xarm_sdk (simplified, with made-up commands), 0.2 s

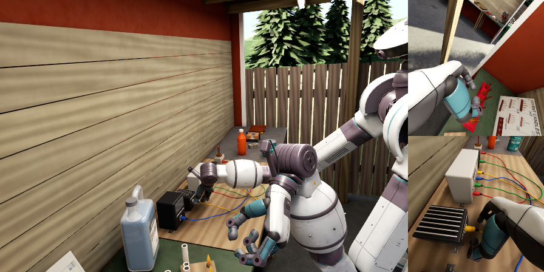R 859 -190 837, 44 16 -88, -18 -95 -26, 31, tips 24 23 135, 24 93 137, 8 54 92. L 486 545 1197, 78 31 -54, 54 -77 34, 10, tips 24 -37 133, 26 -80 135, 9 -54 92. Base. Camera 355 1034 1599, 33 -90 -28, -94 -32 -7
right.set_servo_cartesian([859.1, -190.5, 837.3, -163.4, -23.1, -17.2])
right.set_gripper_position(218)
right.move_thumb(24.5, 22.7, 135.2)
right.move_index(24.3, 93.1, 136.6)
right.move_middle(8.0, 54.1, 92.5)
left.set_servo_cartesian([485.6, 544.7, 1196.8, 147.6, -50.2, 60.9])
left.set_gripper_position(71)
left.move_thumb(23.9, -36.7, 133.3)
left.move_index(25.9, -79.7, 135.4)
left.move_middle(8.9, -54.5, 92.3)
base.move(0.0, 0.0, 0.0)

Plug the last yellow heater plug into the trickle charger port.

right.set_servo_cartesian([857.1, -189.6, 838.3, -163.4, -23.1, -17.2])
right.set_gripper_position(219)
right.move_thumb(24.3, 22.4, 135.3)
right.move_index(24.3, 93.6, 136.2)
right.move_middle(8.0, 54.2, 91.8)
left.set_servo_cartesian([485.5, 544.8, 1197.2, 147.5, -50.2, 60.9])
left.set_gripper_position(74)
left.move_thumb(23.9, -36.4, 133.7)
left.move_index(25.6, -79.7, 135.3)
left.move_middle(8.9, -54.5, 91.8)
